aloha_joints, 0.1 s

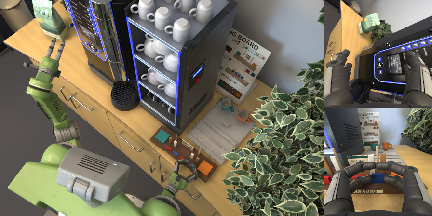R joints -33 -44 1 131 79 49 -12, 413 -181 56, 99 -15 -4, -16 -99 -2, 0, tips 19 -11 127, 18 3 125, -18 20 130, -18 -21 131. L joints 49 14 74 89 134 148 -91, 442 524 441, 74 50 -44, 60 -20 78, 126, tips 18 74 147, 18 -74 147, -18 -74 147, -18 74 147. Torso joints 646. Base. Camera -19 -275 1493, 39 23 -89, 47 -88 -2
[0.853, 0.252, 1.284, 1.545, 2.342, 2.588, -1.594, 1.00, 0.018, 0.074, 0.147, 0.018, -0.074, 0.147, -0.018, -0.074, 0.147, -0.018, 0.074, 0.147, -0.575, -0.762, 0.018, 2.285, 1.380, 0.850, -0.210, 0.00, 0.019, -0.011, 0.127, 0.018, 0.003, 0.125, -0.018, 0.020, 0.130, -0.018, -0.021, 0.131, 0.646, 0.000, 0.000, 0.000]

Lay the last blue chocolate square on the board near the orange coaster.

[0.853, 0.253, 1.284, 1.545, 2.342, 2.587, -1.593, 1.00, 0.018, 0.074, 0.147, 0.018, -0.074, 0.147, -0.018, -0.074, 0.147, -0.018, 0.074, 0.147, -0.604, -0.738, -0.011, 2.241, 1.247, 0.889, -0.112, 0.00, 0.019, -0.012, 0.127, 0.018, 0.003, 0.126, -0.018, 0.009, 0.125, -0.018, -0.009, 0.125, 0.646, 0.000, 0.000, 0.000]
